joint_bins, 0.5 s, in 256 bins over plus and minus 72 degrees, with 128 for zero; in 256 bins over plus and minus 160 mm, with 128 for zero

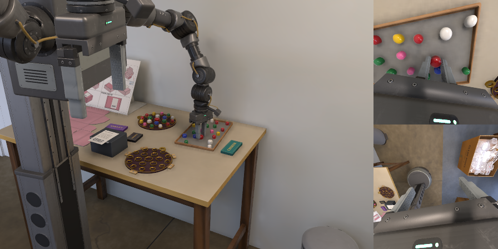R joints -13 138 16 106 -72 43 126, 413 -479 592, 0 0 -100, 0 -100 0, 110. L joints 55 68 -116 90 -31 -12 -100, 304 540 25, 0 0 -100, -48 -88 0, 26. Torso joints 911. Base. Camera 687 -928 779, -27 87 -42, 96 30 0

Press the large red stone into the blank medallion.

128 128 128 128 128 128 128 255 131 135 130 153 121 112 137 0 128 128 128 128
